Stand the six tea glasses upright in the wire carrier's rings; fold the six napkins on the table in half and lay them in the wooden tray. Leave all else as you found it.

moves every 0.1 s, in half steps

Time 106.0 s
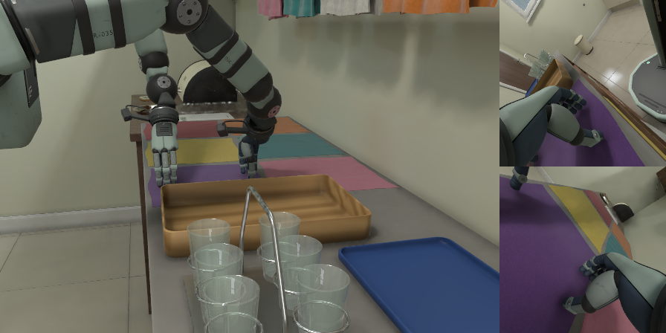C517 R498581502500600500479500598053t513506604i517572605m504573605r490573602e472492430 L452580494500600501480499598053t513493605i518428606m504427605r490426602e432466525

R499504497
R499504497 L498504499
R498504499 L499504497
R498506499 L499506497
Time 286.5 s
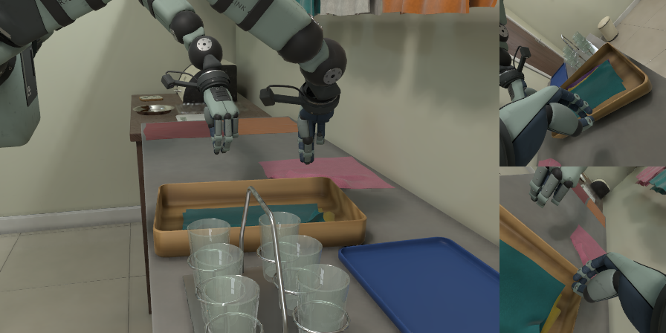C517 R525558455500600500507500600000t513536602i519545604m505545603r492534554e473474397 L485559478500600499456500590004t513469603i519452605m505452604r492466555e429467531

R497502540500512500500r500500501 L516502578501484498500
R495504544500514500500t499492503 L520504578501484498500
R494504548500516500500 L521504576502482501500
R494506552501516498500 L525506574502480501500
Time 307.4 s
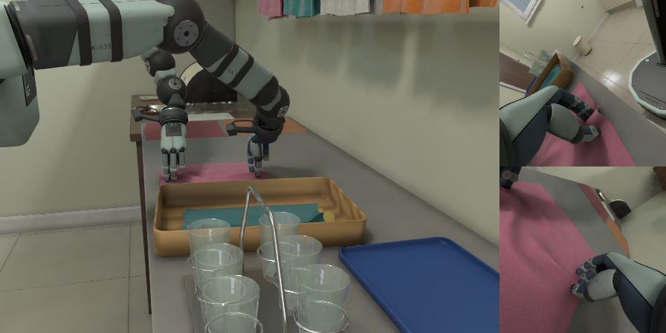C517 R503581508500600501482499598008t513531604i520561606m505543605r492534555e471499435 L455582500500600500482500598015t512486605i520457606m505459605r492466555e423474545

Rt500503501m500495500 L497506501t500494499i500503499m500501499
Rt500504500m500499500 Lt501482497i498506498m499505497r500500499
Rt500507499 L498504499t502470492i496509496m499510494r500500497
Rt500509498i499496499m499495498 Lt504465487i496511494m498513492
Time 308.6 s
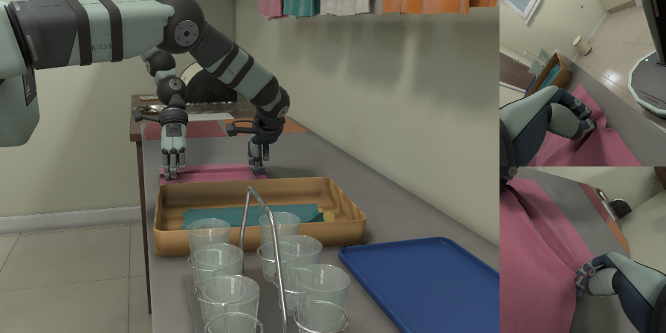C517 R503582508500600500482500598000t515545601i519552604m503526598r492534550e471499435 L455582501500600500482500598000t513474604i519463603m505466603r492466549e423474545

Rt502520488r500500498
Rr500501498 Lr500499499
R497506498
Rr500501499 Lr500499499
Rr500501499
Lt504470486
hold
R498504499
hold
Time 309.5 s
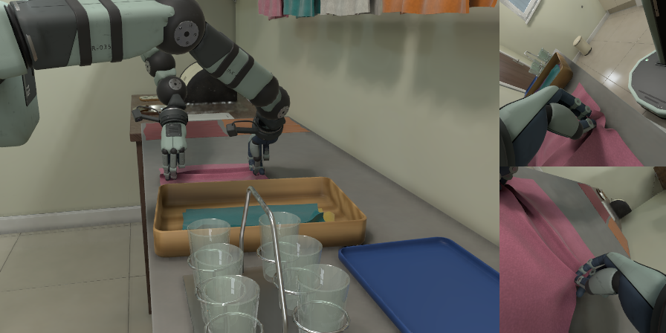C517 R503582508500600500482500598000t515545601i519553604m504527598r492536547e471500435 L455582501500600500482500598000t513474604i520463604m505466603r492464547e423474545

R497506498
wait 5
R498498499 L498496499
R498490499 L498488499
R498478499 L497478498
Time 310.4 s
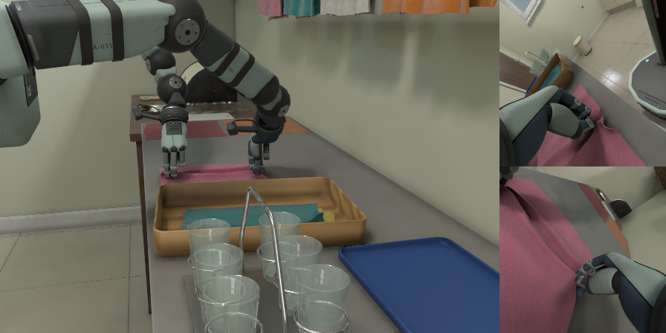C517 R503581508500600500482500598000t514546601i519553604m504527598r492536547e471499435 L456581501499600500482500598000t513473604i520463604m505465603r492464547e423473545

R497466498 L495468497
R495458497 L497458498
R498452496 L498454499
R499450497 L497452498
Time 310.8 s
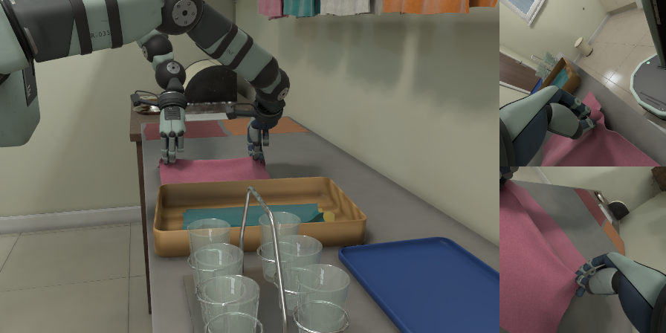C517 R503572508500600500482500598000t514547601i519554605m504527598r492536547e470492434 L455572501500600500482500598000t513473604i520463604m505466603r492464547e418467544

R498450499 L498452499
R497450498 L498450499
R499450497 L498450496
R499450497 L498450496
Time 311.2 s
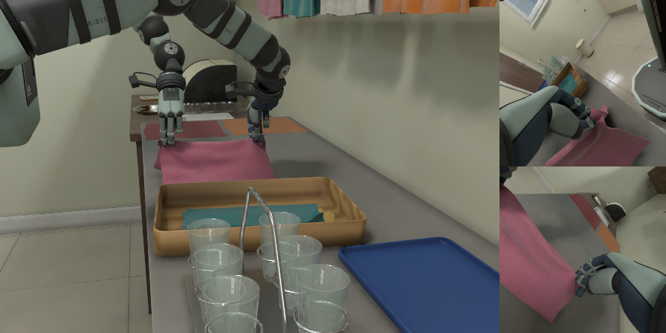C517 R503561508500600500482500598000t514547601i519554605m504527598r492536547e469485433 L455561501500600500482500598000t513473604i520463604m505466603r492464547e412460543

R498450496 L498450499
R498450496 L498450499
R498452499 L498452499
R498458499 L499458497501500498500
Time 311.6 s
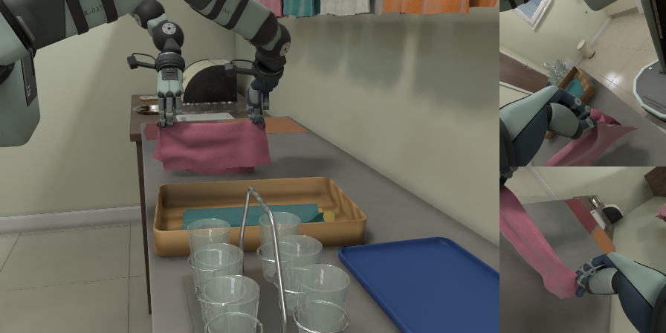C517 R503551508500600500482500598000t514547601i519554605m504527598r492536547e467480431 L455551501500600499482500598000t513473604i520463604m505466603r492464547e405455542

R499464497 L499466497
R499472497 L498474496
R499482497 L499482497
R498490496 L498490499
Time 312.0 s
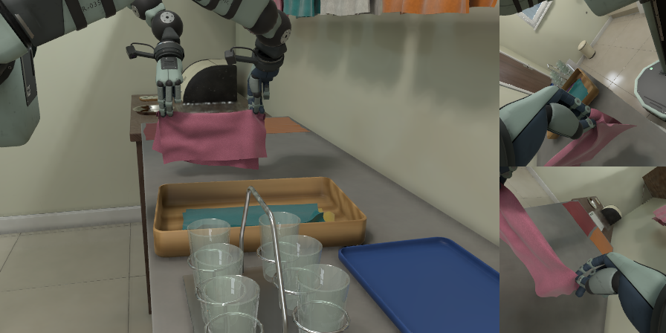C517 R503546508500600500482500598000t514547601i519554605m504527598r492536547e466477431 L455546501500600500482500598000t513473604i520463604m505466603r492464547e401452541

hold
hold
hold
hold
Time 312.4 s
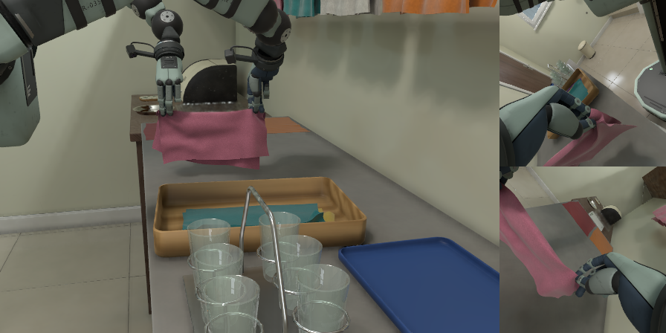C517 R503546508500600500482500598000t514547601i519554605m504527598r492536547e466477430 L455546501500600500482500598000t513473604i520463604m505466603r492464547e401452541

hold
hold
hold
hold
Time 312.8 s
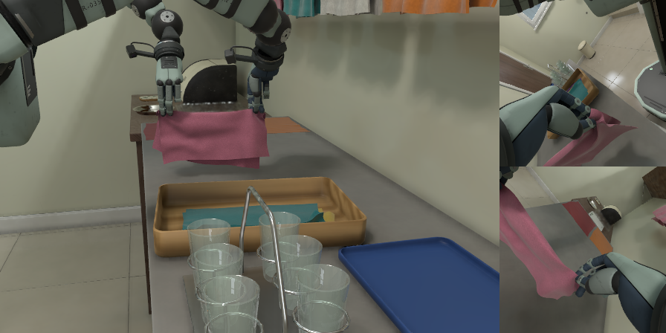C517 R503546508500600500482500598000t514547601i519554605m504527598r492536547e466477430 L455546501500600500482500598000t513473604i520463604m505466603r492464547e401452541

hold
hold
hold
hold
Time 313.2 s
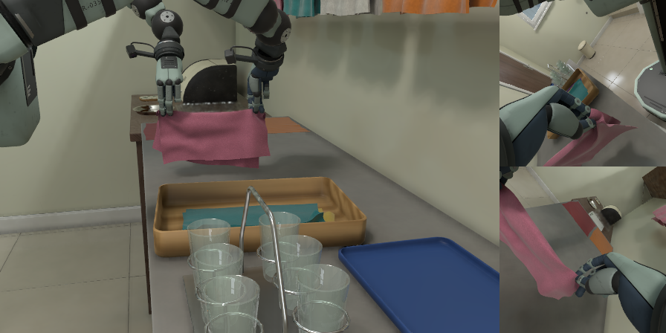C517 R503546508500600500482500598000t514547601i519554605m504527598r492536547e466477430 L455546501500600500482500598000t513473604i520463604m505466603r492464547e401452541

hold
hold
hold
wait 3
R501498494 L501500494
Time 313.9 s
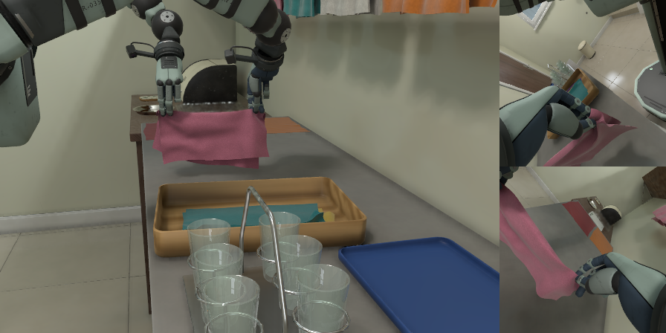C517 R503546508500600500482500598000t514547601i519554605m504527598r492536547e466477430 L455546501500600500482500598000t513473604i520463604m505466603r492464547e401452541

R505500489 L505500489
R509502482 L509502482
R510504476500502500500 L511502478500502500500
R512504472 L514504473
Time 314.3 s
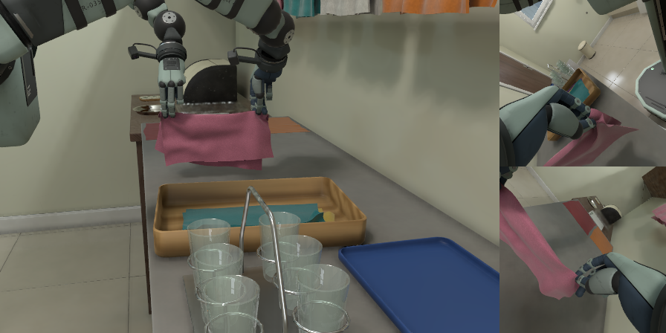C517 R505547505500600500483500598000t514547601i519554605m504527598r492536547e467477429 L457546498500600500482500598000t513473604i520463604m505466603r492464547e404453540

R516502470 L516504470
R518504466 L517506468
R516506465500502500500 L519504469500502500500
R515504467 L517504468
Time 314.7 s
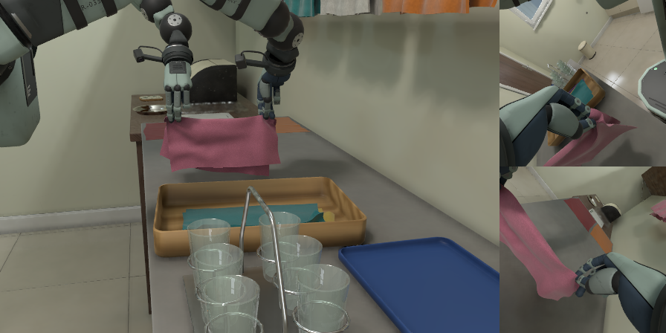C517 R509548499500600500484500599000t514547601i519554605m504527598r492536547e469477425 L461548492500600500483500599000t513473604i520463604m505466603r492464547e409454537

R517504468 L517504468
R516504465 L517506468
R515504467500502500500 L519506469500502500500
R517504468 L518506471
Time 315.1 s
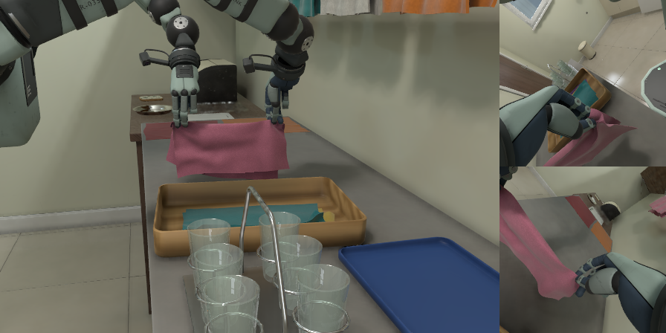C517 R512549493500600500484500599000t514547601i519554605m504527598r492536547e470477421 L465549487500600500484500599000t513473604i520463604m505466603r492464547e415455533

R517504468 L516504470500502500500
R515506467 L516504470
R515506467500502500500 L517504468
R514506466 L514506469
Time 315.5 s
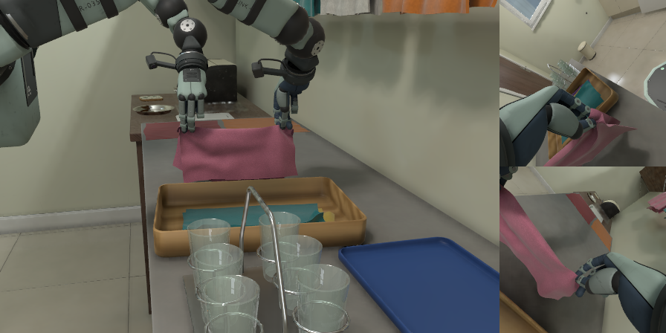C517 R517550485500600500485500599000t514547601i519554605m504527598r492536547e472478417 L470550480500600500485500599000t513473604i520463604m505466603r492464547e420457529

R511506467 L513508468500502500500
R508508467 L508510467
R506510466 L506510466
R503512464 L504510467
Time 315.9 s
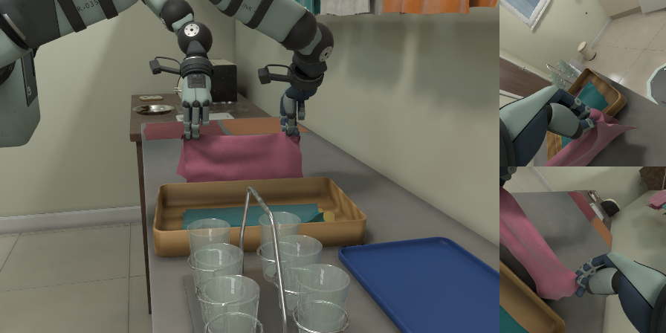C517 R520553478500600500486500599000t514547601i519554605m504527598r492536547e473478414 L473552473500600500486500599000t513473604i520463604m505466603r492464547e425459525

R502512466 L502512466
R502512466 L502514466
R502514466 L501516468
R503516469 L503516469e522520487
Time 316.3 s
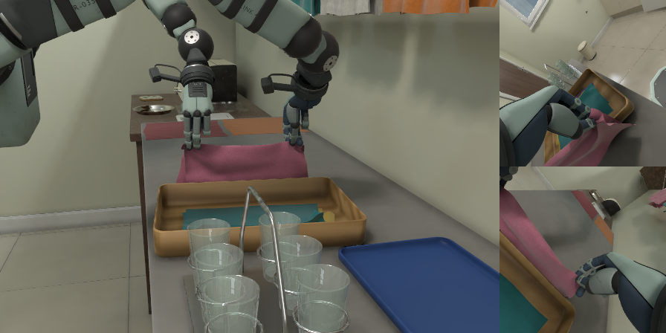C517 R521556471500600500485500599000t514547601i519554605m504527598r492536547e474478410 L474556466500600500486500599000t513473604i520463604m505466603r492464547e429461521

R502516471 L503516469
R500518469 L500518469
R500518469 L500518469
R503518469 L502518471
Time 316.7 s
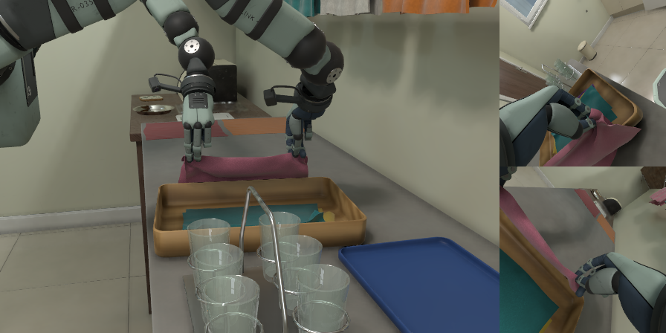C517 R521559465500600500486500599000t514547601i519554605m504527598r492536547e475479406 L475559460500600500486500599000t513473604i520463604m505466603r492464547e433464517

R503518469 L502518471
R500518469 L503518469
R501516468 L501516468
R503514469 L501514468
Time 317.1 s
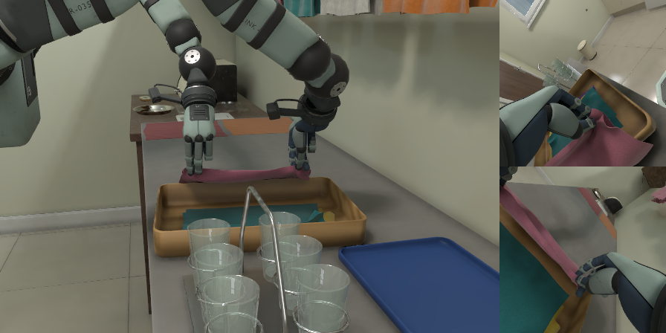C517 R522563459500600500486500599000t514547601i519554605m504527598r492536547e476480403 L476563453500600500486500599000t513473604i520463604m505466603r492464547e437468512

R503512469 L503514469
R501514468 L501514468
R501514468 L500514469
R503514469 L502514471
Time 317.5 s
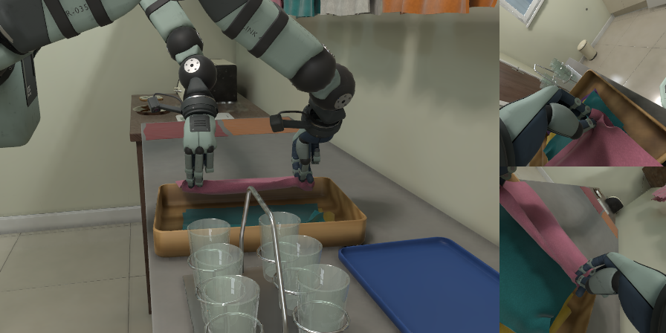C517 R523567452500600500486500599000t514547601i519554605m504527598r492536547e477481400 L477567446500600500486500599000t513473604i520463604m505466603r492464547e439471507

R502516471 L502516471
R502516471 L500516469
R502516471 L500516469498500499500
R502516471 L500516469
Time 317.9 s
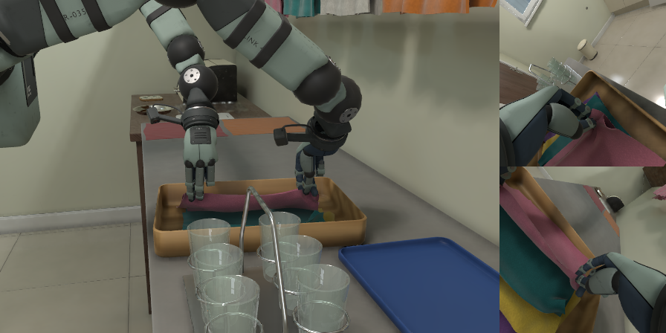C517 R525571444500600500486500599000t514547601i519554605m504527598r492536547e477484396 L478571438500600500486500599000t513473604i520463604m505466603r492464547e442475502

R500516469 L502516471
R500516469 L502518471
R502516471 L502516471
R502512473 L502512473e510526483
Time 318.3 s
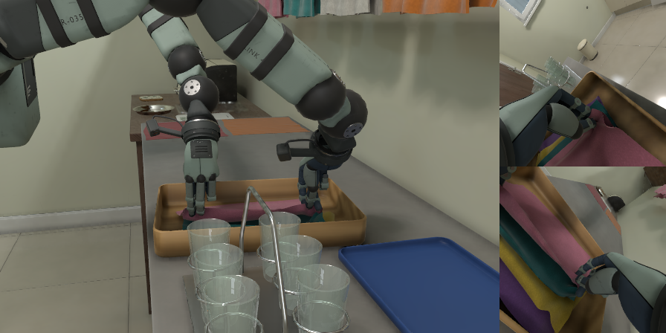C517 R526575437500600500486500599000t514547601i519554605m504527598r492536547e478486393 L479575432500600500486500599000t513473604i520463604m505466603r492464547e444479497

R500508477 L501510479e509524494
R498506485 L499506486e508522498
R499504490 L499504490e507518500
L499500495
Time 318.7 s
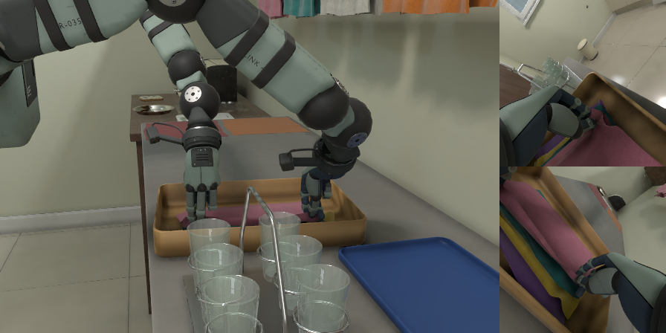C517 R526577433500600500486500599000t514547601i519554605m504527598r492536547e478488391 L479577428500600500486500599000t513473604i520463604m505466603r492464547e445483496

hold
hold
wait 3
R495498504 L498498503
L497498505
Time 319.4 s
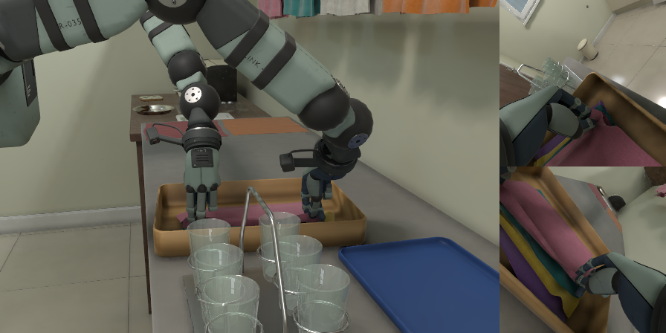C517 R526577433500600500486500599000t514547601i519554605m504527598r492536547e478488391 L479577428500600500486500599000t513473604i520463604m505466603r492464547e445483496

hold
R496496502
hold
hold
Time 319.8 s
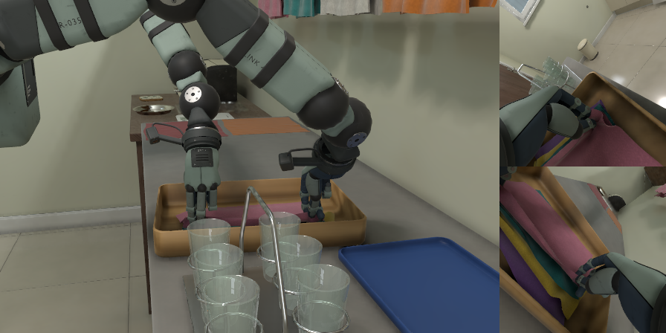C517 R526577434500600500486500599000t514547601i519554605m504527598r492536547e478488391 L479577428500600500486500599000t513473604i520463604m505466603r492464547e445483496

R497494505 L498496503
R498490511 L498490508
R497486517 L497484512
R496480521 L498482515
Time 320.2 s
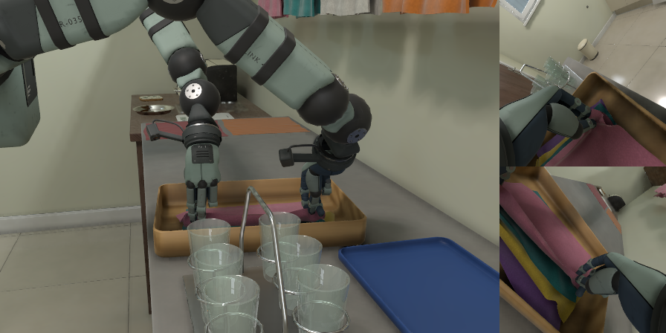C517 R526576435500600500486500599000t514547601i519554605m504527598r492536547e478487392 L479575429500600500486500599000t513473604i520463604m505466603r492464547e445481497

R496476526 L499478518
R497472528 L499472521
R497470531 L501470522
R496470533 L501472522
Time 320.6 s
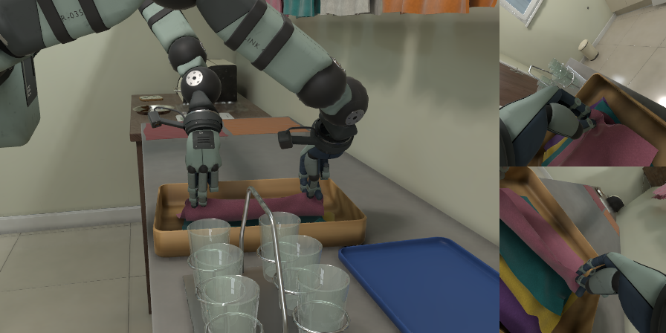C517 R526570441500600500486500599000t514547601i519554605m504527598r492536547e477484395 L480570433500600500486500599000t513473604i520463604m505466603r492464547e443477501

R497470531 L498472522
R497470531 L498470522
R496470530 L497470524
R496468530 L496470526
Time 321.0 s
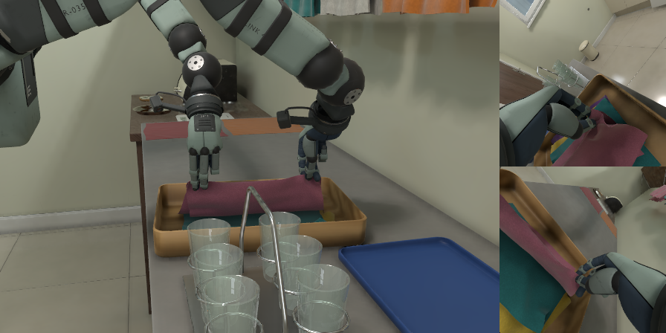C517 R526564448500600500486500599000t514547601i519554605m504527598r492536547e476481398 L480564438500600500486500599000t513473604i520463604m505466603r492464547e441473505

R494466529 L495468527
R494468529 L495468527
R492468528 L495468527502500501500
R493466526 L495466527
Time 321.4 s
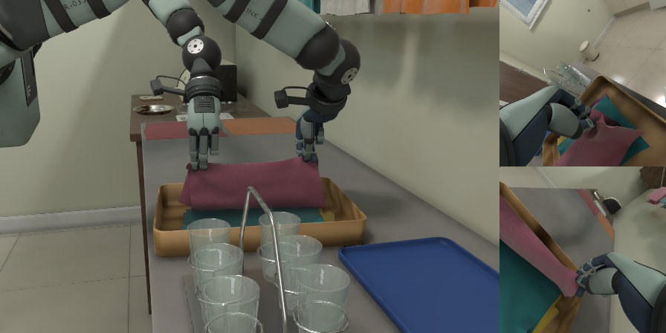C517 R525557454500600500486500599000t514547601i519554605m504527598r492536547e475477400 L479557444500600500486500599000t513473604i520463604m505466603r492464547e437468509

R493466526 L495466527
R495466527 L494468529
R494468529 L494470529
R494470529 L494470529
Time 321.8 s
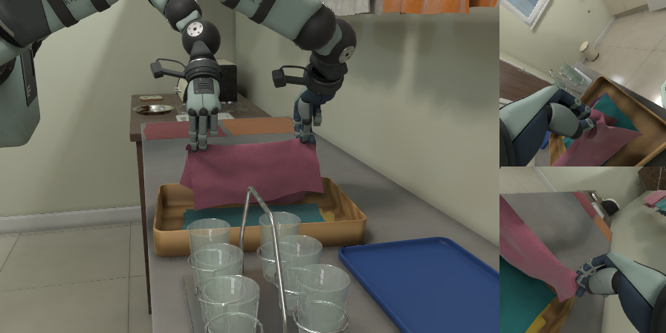C517 R524551459500600500485500599000t514547601i519554605m504527598r492536547e473475403 L478551449500600500486500599000t513473604i520463604m505466603r492464547e433463514

R493472531 L493470531
R492472533 L494474534
R491474534 L493476535
R492476537503502499500 L493478535
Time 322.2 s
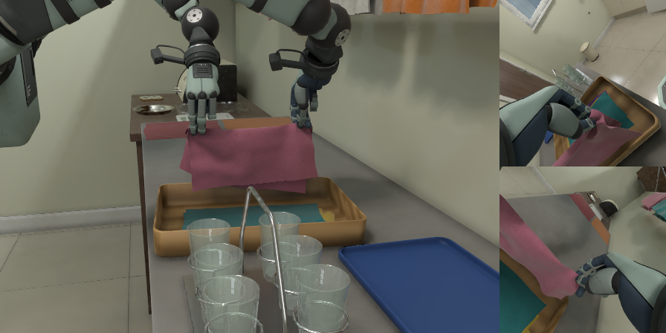C517 R523545466500600500486500599000t514547601i519554605m504527598r492536547e472473406 L477545456500600500486500599000t513473604i520463604m505466603r492464547e428459519

R492478537 L494478536
R494482536500500500500 L493482538e484498530
R493486538 L493486538
R492492540 L492492540
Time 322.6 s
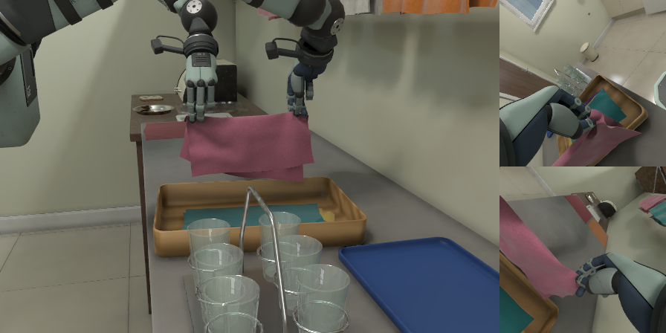C517 R522541473500600500486500599000t514547601i519554605m504527598r492536547e472474410 L476541463500600500486500599000t513473604i520463604m505466603r492464547e424458525

R491496541 L494498541
R491504539 L494502541
R492508537 L493508538
R494512534 L494512534
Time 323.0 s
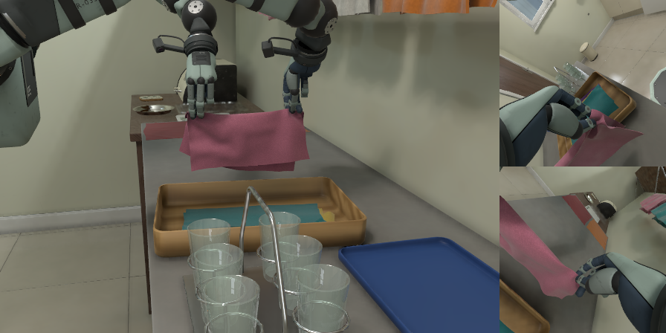C517 R521541483500600500486500599000t514547601i519554605m504527598r492536547e472476416 L475542473499600500486500599000t513473604i520463604m505466603r492464547e421458529

R495510520 L495508520
hold
R497498498
hold
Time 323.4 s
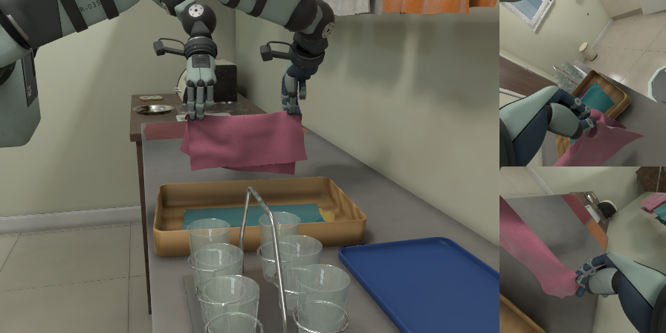C517 R520543486500600500486500599000t514547601i519554605m504527598r492536547e472478418 L474543476499600500486500599000t513473604i520463604m505466603r492464547e420458531

hold
L498500499
R499500497
L499500497
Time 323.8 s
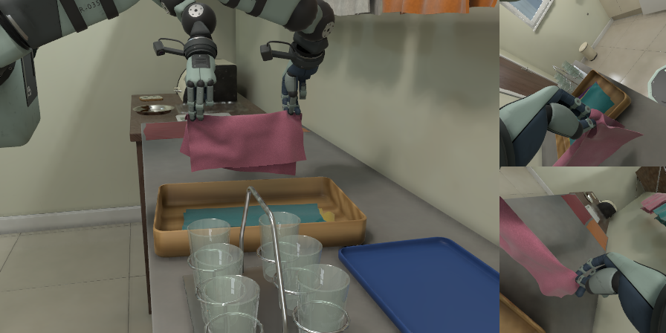C517 R521543486500600500486500599000t514547601i519554605m504527598r492536547e472478418 L474543476499600500486500599000t513473604i520463604m505466603r492464547e420458531

hold
hold
L498500499
hold
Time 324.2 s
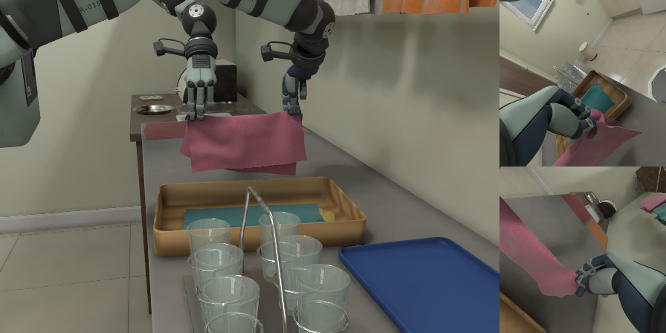C517 R521543486500600500486500599000t514547601i519554605m504527598r492536547e472478418 L475543475499600500486500599000t513473604i520463604m505466603r492464547e421458531

hold
R496516502 L498514503
R496532507 L496530507
R497538498 L497538501
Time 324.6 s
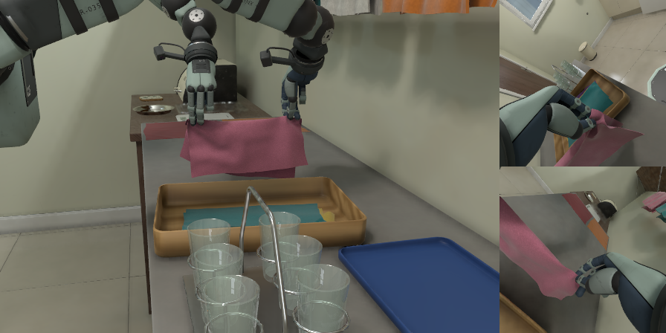C517 R520545486500600500486500599000t514547601i519554605m504527598r492536547e473480418 L474545476499600500486500599000t513473604i520463604m505466603r492464547e422459531

R498534487 L500536488
R501526472 L501526472
R503518464 L501520463
R502516462 L502518462
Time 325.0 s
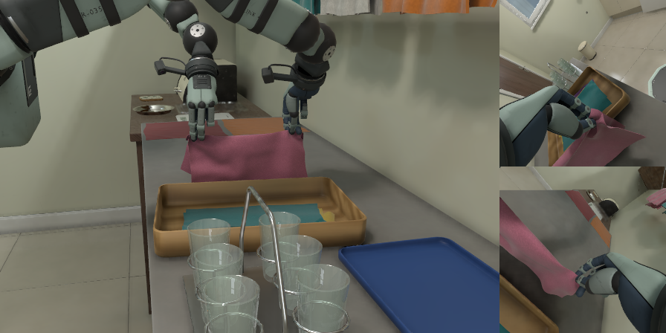C517 R521553482500600500486500599000t514547601i519554605m504527598r492536547e474481416 L475553472499600500486500599000t513473604i520463604m505466603r492464547e427462528

R502518462 L502518462
R501518463e508506475 L503518464
R501520463 L503520464498500499500
R503520464 L503520464
